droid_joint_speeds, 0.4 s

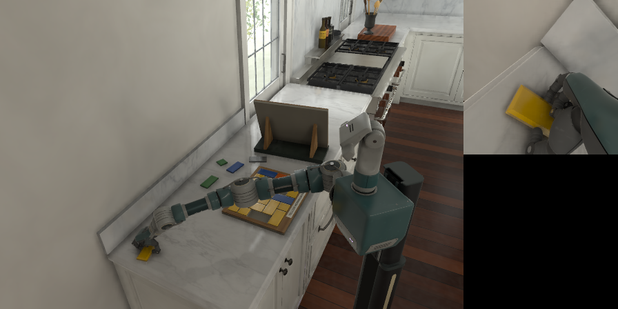R joints 78 20 -74 24 -130 56 -134, 798 -307 -4, 0 2 -100, 84 -55 -1, 25, tips 16 19 106, 16 75 107, 6 44 73, -10 41 65, -21 39 58. Torso joints 711. Base. Camera 660 753 1110, -19 -81 -55, -96 27 -6

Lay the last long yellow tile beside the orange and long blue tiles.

[0.05, 0.09, -0.01, 0.19, 0.00, 0.12, 0.06, 0.89, 0.000, 0.011, -0.003, 0.000, -0.009, -0.004, 0.000, 0.000, -0.006, 0.000, 0.000, -0.006, 0.000, 0.001, -0.004, 0.000, 0.000, 0.000, 0.000]
